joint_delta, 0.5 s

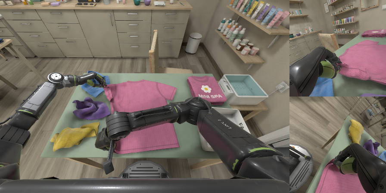R joints 59 0 -89 114 52 -81 23, 220 140 59, 0 -22 -98, 5 98 -22, 0, tips 14 53 119, 22 49 124, 3 58 126, -12 49 122, -27 51 109. L joints 40 47 -36 67 118 -58 -45, 563 255 89, -1 -60 -80, -76 52 -38, 0, tips 16 -47 121, 22 -59 126, 4 -55 125, -12 -51 122, -27 -53 110. Torso joints 419. Base. Head 0 52. Camera 98 3 581, 62 0 -79, 0 -100 0

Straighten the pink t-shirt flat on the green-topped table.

R491526503527485515505500t505516490i498487494m502488495r500500500l500500500 L562515379632286593735500t503477487i498519492m500508496r500500500l500500500 B500500500
